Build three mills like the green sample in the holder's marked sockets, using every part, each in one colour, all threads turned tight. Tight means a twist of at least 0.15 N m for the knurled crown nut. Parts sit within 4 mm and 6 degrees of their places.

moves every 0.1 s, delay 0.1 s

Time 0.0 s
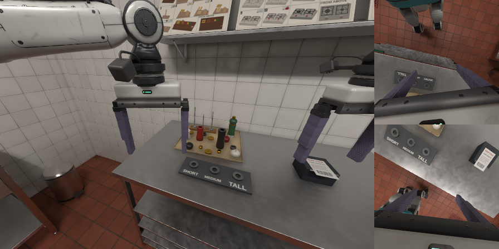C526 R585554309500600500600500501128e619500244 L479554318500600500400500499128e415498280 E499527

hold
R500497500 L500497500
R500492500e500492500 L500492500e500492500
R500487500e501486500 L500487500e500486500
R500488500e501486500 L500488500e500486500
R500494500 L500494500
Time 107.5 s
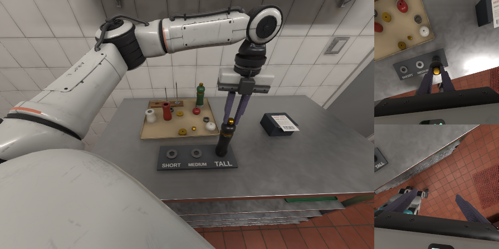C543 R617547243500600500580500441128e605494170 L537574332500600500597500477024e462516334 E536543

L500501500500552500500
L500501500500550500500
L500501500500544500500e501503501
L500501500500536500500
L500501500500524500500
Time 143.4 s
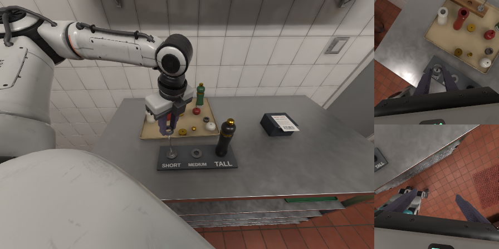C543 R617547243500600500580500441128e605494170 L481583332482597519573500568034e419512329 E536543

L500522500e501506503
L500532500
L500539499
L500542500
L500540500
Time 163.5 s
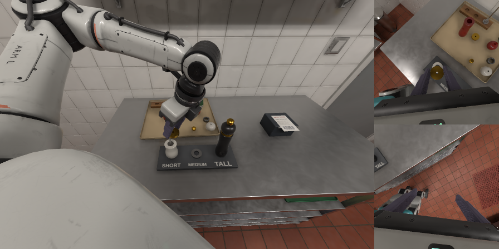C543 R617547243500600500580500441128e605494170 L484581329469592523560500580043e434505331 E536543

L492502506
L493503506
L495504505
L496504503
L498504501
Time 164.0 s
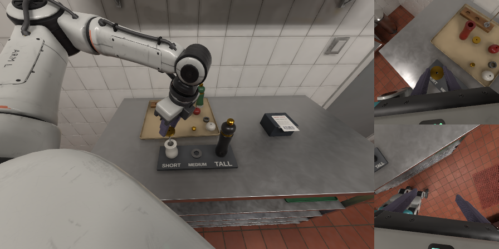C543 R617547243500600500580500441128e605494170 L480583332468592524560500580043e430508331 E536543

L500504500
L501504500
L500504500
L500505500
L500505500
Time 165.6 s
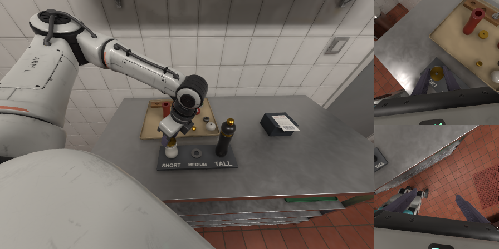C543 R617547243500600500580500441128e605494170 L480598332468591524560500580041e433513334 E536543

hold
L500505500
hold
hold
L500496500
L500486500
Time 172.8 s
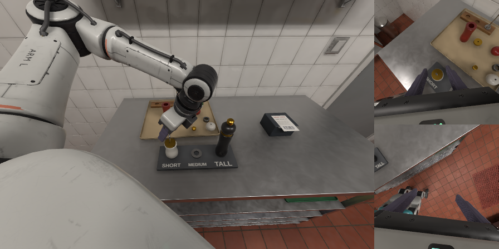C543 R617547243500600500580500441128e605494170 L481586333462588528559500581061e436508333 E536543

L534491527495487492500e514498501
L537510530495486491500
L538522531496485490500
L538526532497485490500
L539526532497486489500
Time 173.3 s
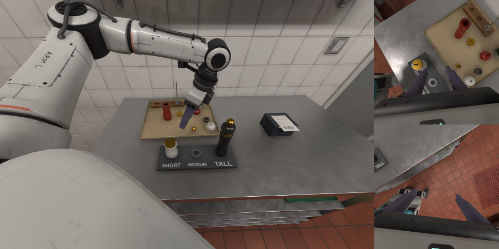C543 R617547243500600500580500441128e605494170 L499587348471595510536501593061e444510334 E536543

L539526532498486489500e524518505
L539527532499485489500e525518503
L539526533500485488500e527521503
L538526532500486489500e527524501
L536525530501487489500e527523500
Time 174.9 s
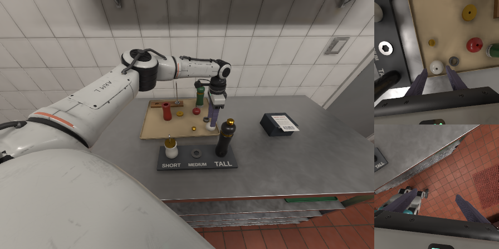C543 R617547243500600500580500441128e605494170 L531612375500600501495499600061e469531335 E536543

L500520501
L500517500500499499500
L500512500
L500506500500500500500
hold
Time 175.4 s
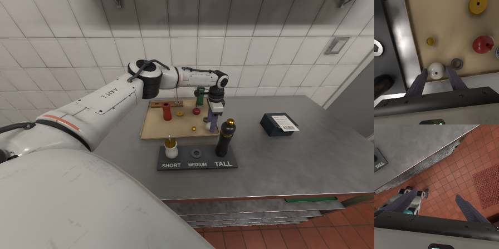C543 R617547243500600500580500441128e605494170 L531622375500600500494500600061e470537335 E536543

hold
L500500500
L500500500500500500460
L500500500500500500460
L500500500500500500460
hold
L500500500500500500460
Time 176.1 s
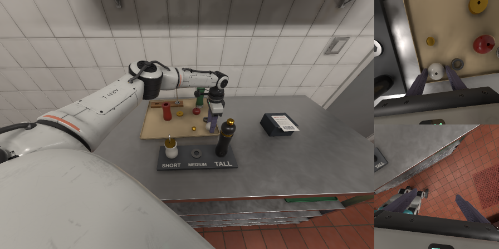C543 R617547243500600500580500441128e605494170 L532622375500600500495500600051e470537335 E536543

L500500500500500500490
L500499500500500500490
L500491500500500500490
L498481498500502500500e495485501
L492472491500508500500
L484468482499516500500
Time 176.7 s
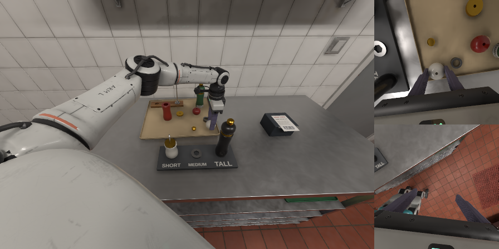C543 R617547243500600500580500441128e605494170 L531617374500600501498499600051e469534335 E536543

L476470474499523500500
L471474469499528500500
L469476466499530501500e457484500
L469477466499531501500e460484497
L469477466499531501500
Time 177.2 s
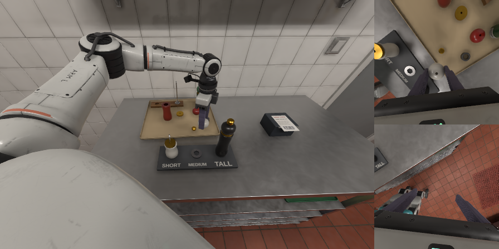C543 R617547243500600500580500441128e605494170 L517601359500600501544499590051e447523337 E536543

L469477465499531501500
L469477466499531501500
L469477466499530501500
L469477466499530501500e467495489
L469477466499530501500e468496488
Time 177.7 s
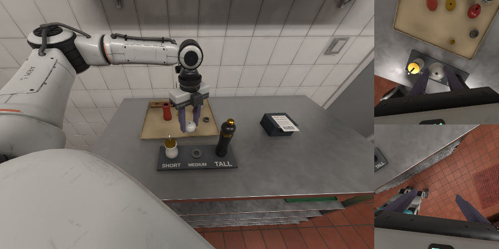C543 R617548243500600500580500441128e605494170 L500589340500600501586499551051e426519334 E536543

L471479468499529501500e472500489
L474483472499526501500e476502490
L481492480499519501500e483504493
L489501488499511500500e489503495
L496503495499505500500e496501498
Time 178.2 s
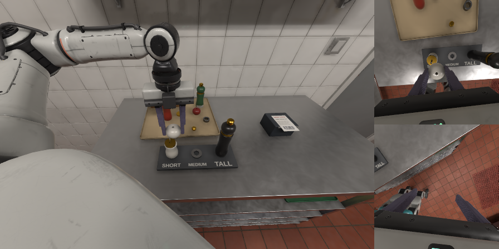C543 R617547243500600500580500441128e605494170 L486581326500600500600500508051e412519328 E536543

hold
L500500500
hold
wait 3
L497501504
L493502509
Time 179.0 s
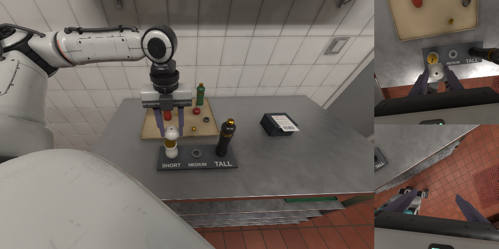C543 R617547243500600500580500441128e605494170 L486581325500600500600500505051e411519328 E536543

L492503511
L493504510501500501500
L495505507
L496506505
L498505503
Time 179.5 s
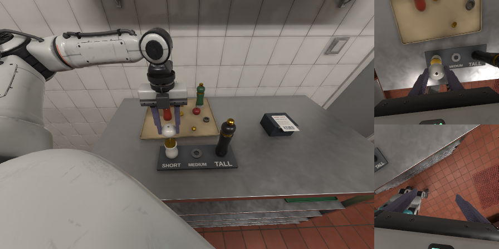C543 R617547243500600500580500441128e605494170 L482583330499600500600501505051e408522327 E536543

L499505501
L500505500
L500506500
L500506500
L500506500
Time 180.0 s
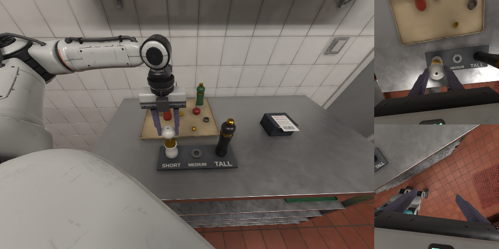C543 R617547243500600500580500441128e605494170 L482587331499600500600501505051e407523327 E536543

L500506500
L500507500
L500507500
L500506500
hold
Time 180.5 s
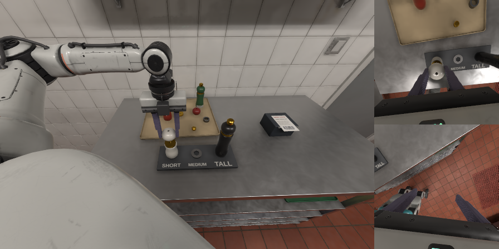C543 R617547243500600500580500441128e605494170 L482589331500600500600500505051e407524327 E536543

hold
L499496500
L499486499
L501479495
L501480489
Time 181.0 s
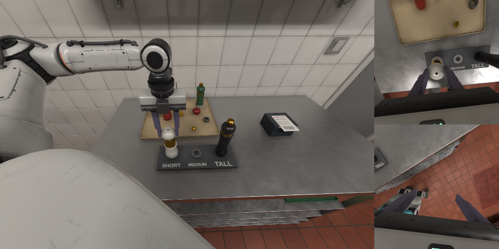C543 R617547243500600500580500441128e605494170 L482587331500600500600500505051e407523326 E536543

L501488486
L501497485
L501500490
hold
hold
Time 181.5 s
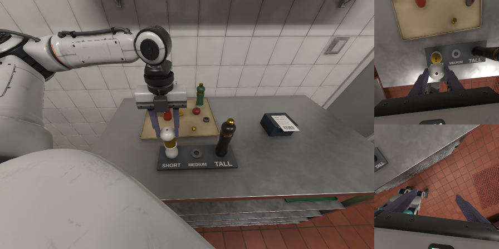C543 R617547243500600500580500441128e605494170 L482581324499600501600501505051e408521327 E536543

hold
hold
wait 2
L499501505
L499501510500500499500
L499502512e497500498
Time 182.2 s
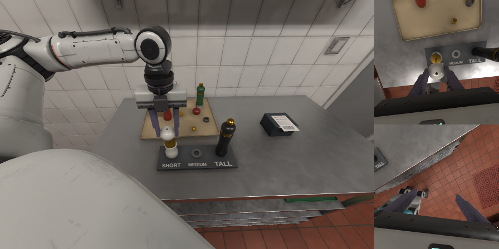C543 R617547243500600500580500441128e605494170 L482582326500600500600500505051e407522327 E536543

L499504512e500499499
L499505509
L499506506
L500505503
L500505501
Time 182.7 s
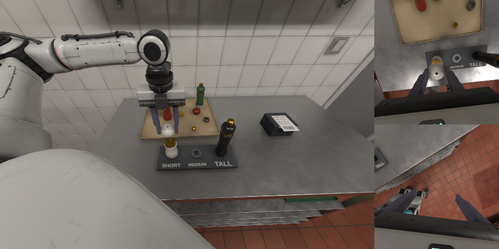C543 R617547243500600500580500441128e605494170 L482584331500600500600500505051e406523326 E536543

L500505500
L500506500
L500506500
L500506500
L500507500
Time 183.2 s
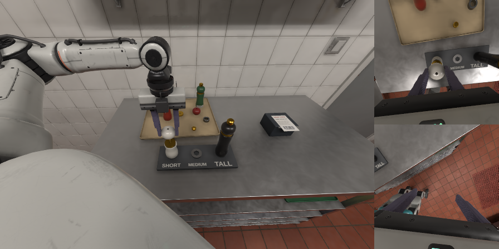C543 R617547243500600500580500441128e605494170 L482587331500600500600500505051e406523326 E536543

L500507500
L500506500
L500505500
L499506500
L499506500
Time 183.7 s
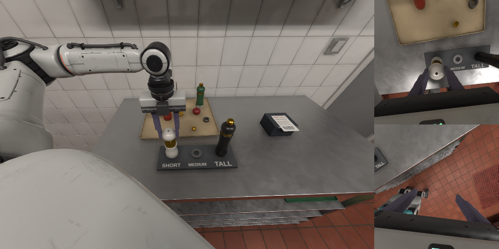C543 R617547243500600500580500441128e605494170 L482589331501600501600499505051e406524327 E536543

hold
hold
L499496500
L499486499
L498479496
L495480490
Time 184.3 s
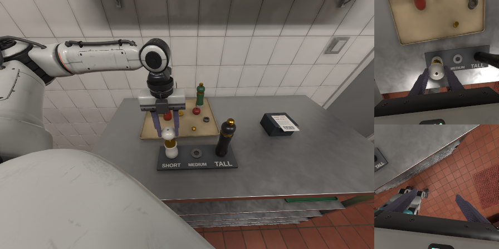C543 R617547243500600500580500441128e605494170 L481587331500600500600500505051e406524326 E536543

L494488487
L493496487
L496500491
hold
L500500500
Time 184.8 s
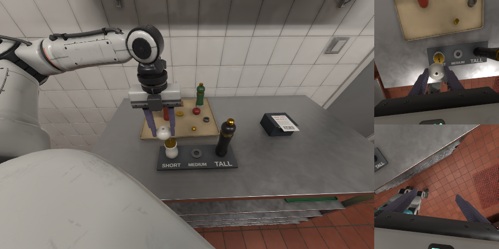C543 R617547243500600500580500441128e605494170 L479581325500600501600500505051e404523325 E536543

hold
hold
hold
hold
L502500505
L505501509
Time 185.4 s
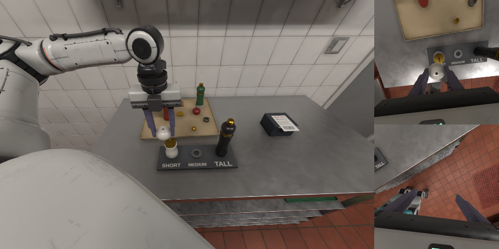C543 R617547243500600500580500441128e605494170 L479581325500600500600500505051e404523325 E536543

L506503511e507496503
L506504510e506494502
L504505508e504499502
L502506506e504502502
L501506503
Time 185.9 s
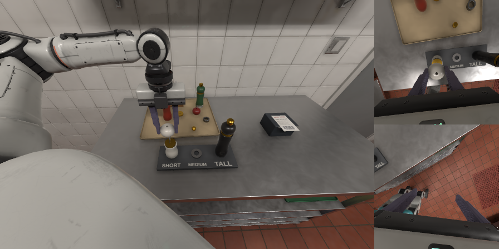C543 R617547243500600500580500441128e605494170 L481583330500600500600500505051e406522326 E536543

L501505501
L500505500
L500506499
L500506500
L500506500
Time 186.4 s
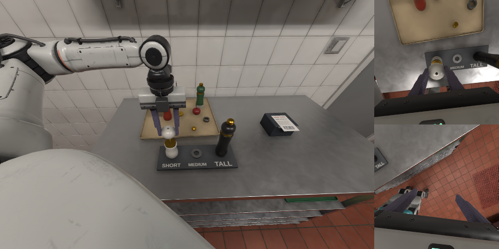C543 R617547243500600500580500441128e605494170 L482587331500600500600500505051e407523326 E536543

L500506500
L500507500
L500507500
L500506500
hold
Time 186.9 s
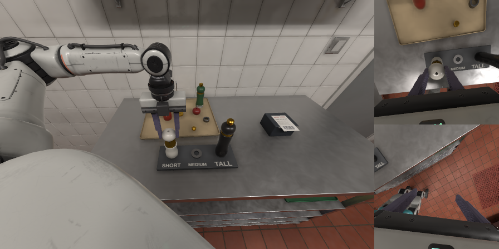C543 R617547243500600500580500441128e605494170 L482590331500600500600500505051e406524327 E536543

hold
hold
L500506500
L500512500
L500512500
L500509500
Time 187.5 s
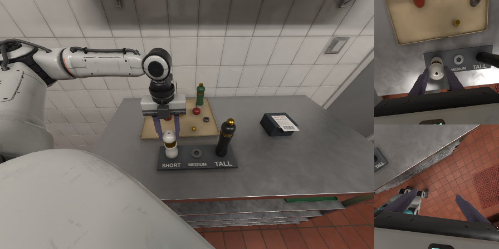C543 R617547243500600500580500441128e605494170 L482593331500600500600500505051e406525327 E536543

L500508500
L500508500
hold
L500501500
hold
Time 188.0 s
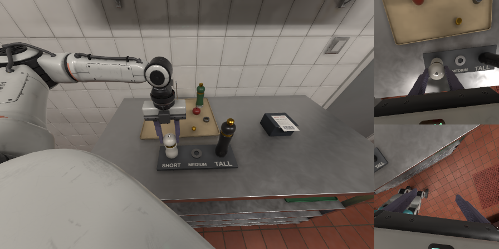C543 R617547243500600500580500441128e605494170 L482597331500600500600500505051e407527327 E536543

hold
L500501500500500500513
hold
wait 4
L500494500
L500484500
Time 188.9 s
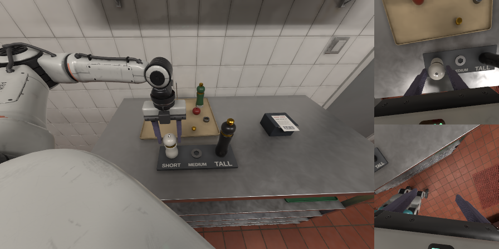C543 R617547243500600500580500441128e605494170 L482598331500600500600500505064e407527327 E536543

L501471501500498500500
L502459503500496500500e504484499
L507462512500486500500
L516479525499471500500
L522501534499460500500
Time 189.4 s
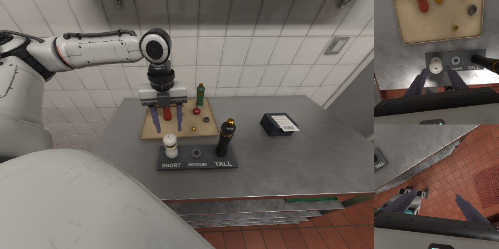C543 R617547243500600500580500441128e605494170 L483582333500600501599499515064e408521327 E536543

L523520538500456501500e527496512
L523530538501455501500e528499512
L523533537501455500500e530503512
L523534538501455499500e530506511
L523535538501456499500e533510511
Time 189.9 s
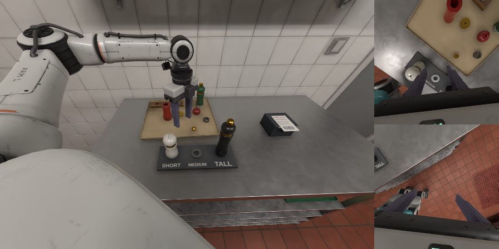C543 R617547243500600500580500441128e605494170 L497593355499600499549501587064e427520335 E536543

L523534536501457500500e534510509
L521533534501460500500e535513508
L516529527501469499500e526512505
L510523516501481499500
L504514507501492500500
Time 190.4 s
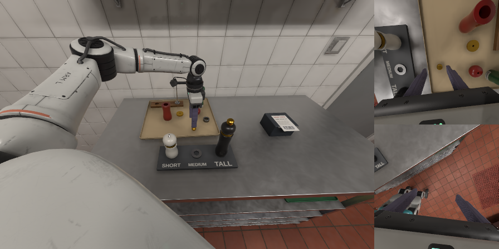C543 R617547243500600500580500441128e605494170 L507608371500600499485501599064e442525338 E536543

L501507502501498500500
hold
hold
hold
hold
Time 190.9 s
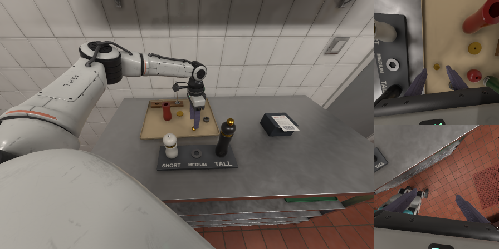C543 R617547243500600500580500441128e605494170 L508612373500600500478500597064e444527338 E536543

L500500500500500500474
hold
hold
hold
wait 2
L500504500
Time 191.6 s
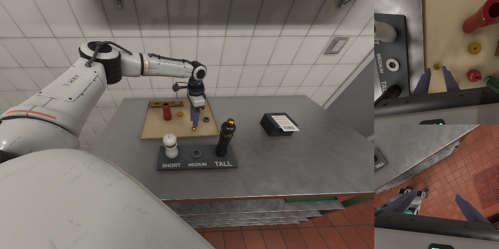C543 R617547243500600500580500441128e605494170 L508612373500600500478500597038e444527338 E536543

L500512500
L500518501
L500520501
L500518500
L500514500
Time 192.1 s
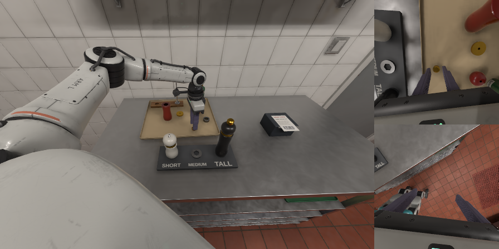C543 R617547243500600500580500441128e605494170 L508619373500600500478500597038e445530339 E536543

L500509500
L500504500
hold
hold
L500500500500500500462
hold
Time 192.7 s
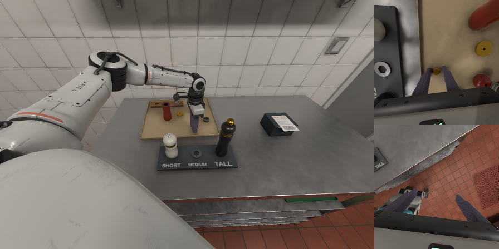C543 R617547243500600500580500441128e605494170 L508623373500600500478500597038e445533339 E536543

hold
hold
hold
hold
L500498500
L499490499500499500500
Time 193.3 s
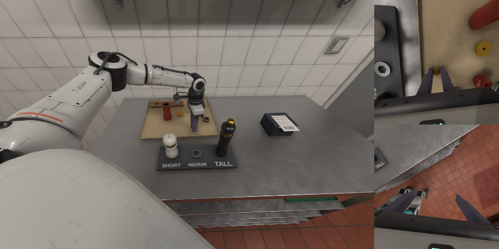C543 R617547243500600500580500441128e605494170 L508623373500600500478500597024e445532339 E536543

L497480496500495500500
L491472486500485500500e482481497
L485468474500475500500e473478495
L480466468500468500500e466479492
L478466466499465500500e465482490
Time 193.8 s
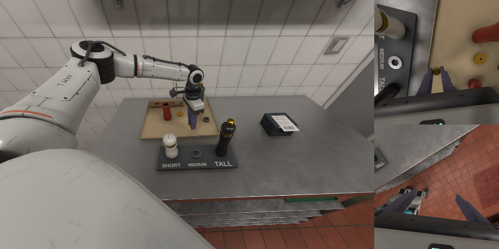C543 R617547243500600500580500441128e605494170 L505612367500600501457499590024e437525337 E536543

L478466465498464500500e468485489
L478466464498464501500e470487488
L478466464499464501500e471489487
L478466465499464500500e471491486
L479468467499466500500
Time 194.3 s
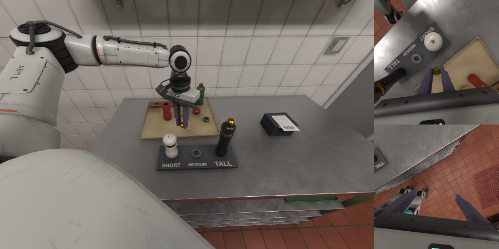C543 R617547243500600500580500441128e605494170 L492593348500600501410500544024e419517331 E536543

L481473470499470501500
L486485477499477501500
L491496486499485500500
L496501494499493500500
hold
